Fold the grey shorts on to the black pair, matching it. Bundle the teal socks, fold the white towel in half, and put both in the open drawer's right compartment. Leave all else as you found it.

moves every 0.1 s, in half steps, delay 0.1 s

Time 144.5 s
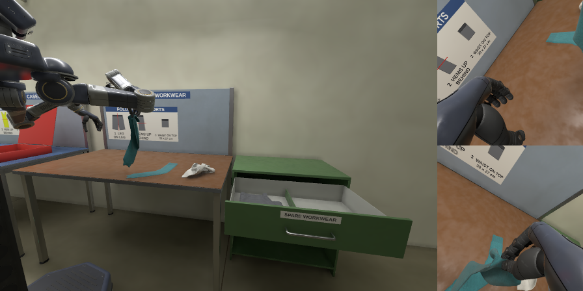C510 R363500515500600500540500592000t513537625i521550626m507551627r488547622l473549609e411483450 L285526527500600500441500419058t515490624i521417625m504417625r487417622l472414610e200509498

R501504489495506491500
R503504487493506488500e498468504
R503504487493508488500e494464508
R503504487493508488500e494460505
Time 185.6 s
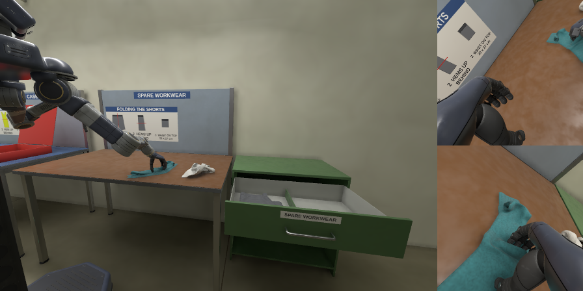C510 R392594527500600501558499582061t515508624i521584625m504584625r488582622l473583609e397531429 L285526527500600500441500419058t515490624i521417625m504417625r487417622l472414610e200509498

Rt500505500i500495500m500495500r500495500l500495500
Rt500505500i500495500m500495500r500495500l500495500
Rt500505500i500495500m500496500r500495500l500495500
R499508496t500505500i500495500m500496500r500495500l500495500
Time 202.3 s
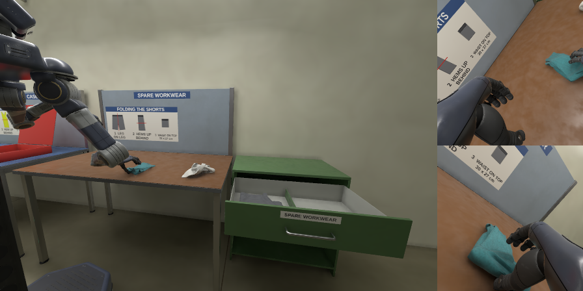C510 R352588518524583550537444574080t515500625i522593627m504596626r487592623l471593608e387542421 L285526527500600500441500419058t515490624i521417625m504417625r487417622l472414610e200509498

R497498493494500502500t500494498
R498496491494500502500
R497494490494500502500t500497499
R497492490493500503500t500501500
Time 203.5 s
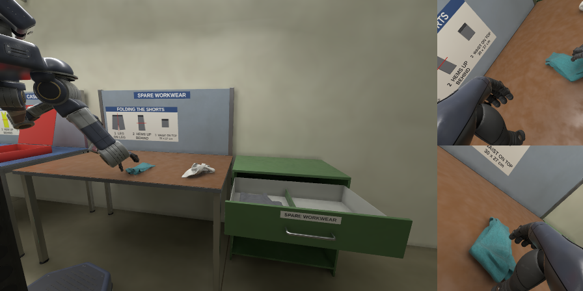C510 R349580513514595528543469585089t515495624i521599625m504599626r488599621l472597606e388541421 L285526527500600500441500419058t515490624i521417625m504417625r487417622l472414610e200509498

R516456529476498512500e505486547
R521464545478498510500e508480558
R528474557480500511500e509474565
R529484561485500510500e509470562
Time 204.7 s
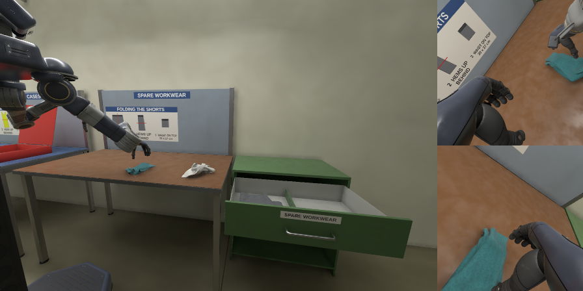C510 R359572534500600500545500589089t515495624i521599625m504599626r488599621l472597606e391530444 L285526527500600500441500419058t515490624i521417625m504417625r487417622l472414610e200509498

hold
R500500497
hold
R502500496
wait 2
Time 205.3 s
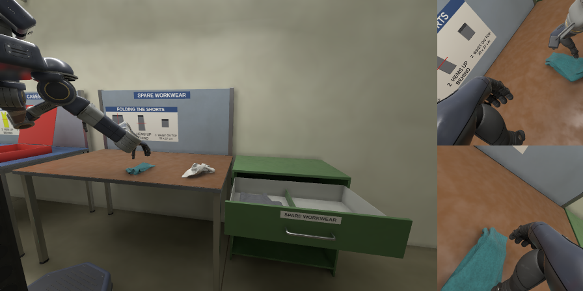C510 R360572533500600500545500589089t515495624i521599625m504599626r488599621l472597606e391531443 L285526527500600500441500419058t515490624i521417625m504417625r487417622l472414610e200509498

hold
R496508501500498500500
R491516502500496500500
R488526502500494500500
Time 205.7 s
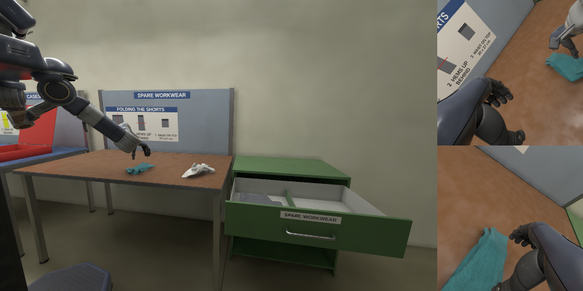C510 R359574534500600500543500590089t515495624i521599625m504599626r488599621l472597606e390531443 L285526527500600500441500419058t515490624i521417625m504417625r487417622l472414610e200509498

R487532503502494499500
R488534502502494499500
R491534502500494500500
R494536499500494500500e496504498
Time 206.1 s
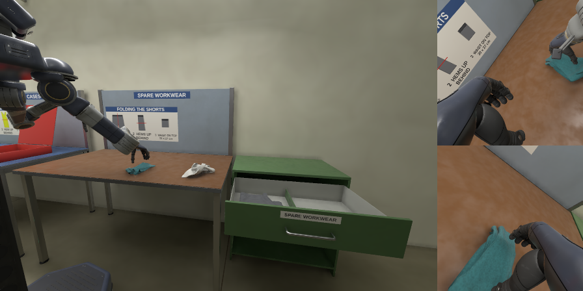C510 R356581535500600500539500592089t515495624i521599625m504599626r488599621l472597606e388533443 L285526527500600500441500419058t515490624i521417625m504417625r487417622l472414610e200509498

R496536498e497504497
R499536498501498502500
R499534498501498502500
R500528497500498500500
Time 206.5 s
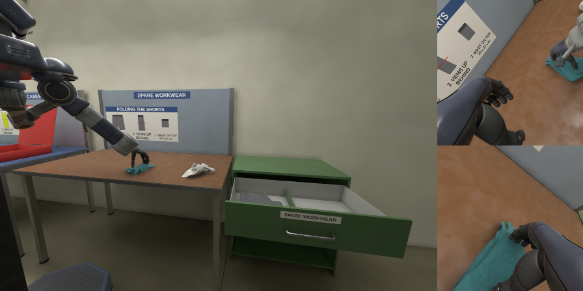C510 R356589535500600500537500593089t515495624i521599625m504599626r488599621l472597606e387534442 L285526527500600500441500419058t515490624i521417625m504417625r487417622l472414610e200509498

R500518497
R500508497
hold
hold
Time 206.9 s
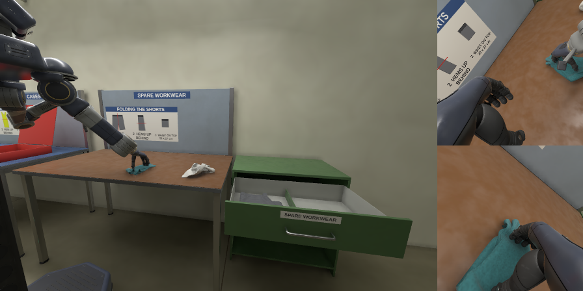C510 R356592535500600500536500593089t515495624i521599625m504599625r488599621l472597606e386535441 L285526527500600500441500419058t515490624i521417625m504417625r487417622l472414610e200509498

hold
R502502499
R502504499
R500504497i500499500
R500504497
R500504497
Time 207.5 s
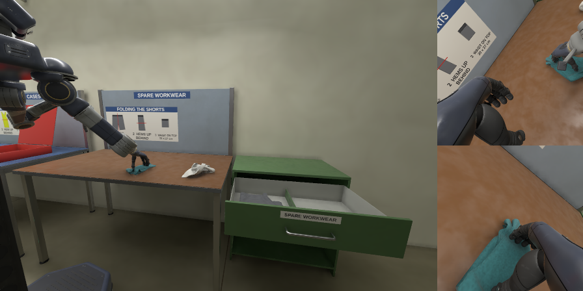C510 R356593535500600500536500593089t515495624i521598625m504599625r488599621l472597606e386535441 L285526527500600500441500419058t515490624i521417625m504417625r487417622l472414610e200509498

R500504497t499501500
R500504497
R500506497m499500499
Rt500501500
hold
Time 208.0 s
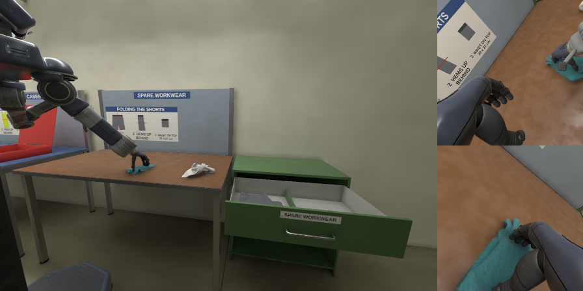C510 R355593535500600500536500593088t515495624i521598625m504599624r488599621l472597606e386536441 L285526527500600500441500419058t515490624i521417625m504417625r487417622l472414610e200509498

hold
R500506497i499500501m500500501
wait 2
Rt501501501
hold
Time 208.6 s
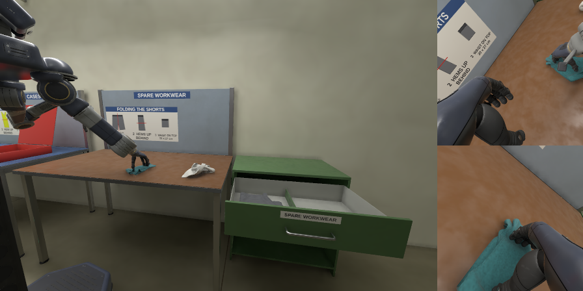C510 R355593535500600501536499593088t514495624i520599626m504599625r488599621l472597606e386536441 L285526527500600500441500419058t515490624i521417625m504417625r487417622l472414610e200509498

Ri500499499
Rt501504500i500497499m500495500r500495500l500495502
hold
Ri500494500m500495500r500495500l500495502
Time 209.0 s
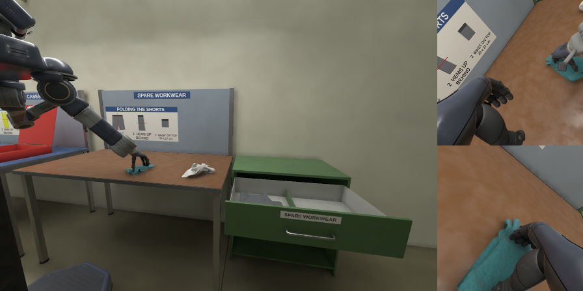C510 R356593535500600501536499593086t515496625i521597625m504597625r488596621l472594608e386536441 L285526527500600500441500419058t515490624i521417625m504417625r487417622l472414610e200509498

Rt500504500i500493501m500494501r500495500l500494501
Rt500505500i500493500m500494500r500495500l500496500
Rt500505500i500494500m500495500r500495500l500498500
Rt500505500i500495500m500495500r500495500
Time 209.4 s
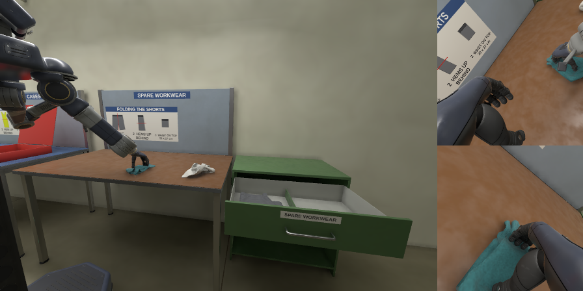C510 R356593535500600501536499593078t515499624i521592625m504592625r488591621l473584610e386536441 L285526527500600500441500419058t515490624i521417625m504417625r487417622l472414610e200509498

R500506497t500505500i500493500m500495500r500495500
Rt500505500m500495500r500495500l499503498
Rt500506500i500494500m500495500r500495500l499508498
Rt500506500i500494500m500495500r500495500
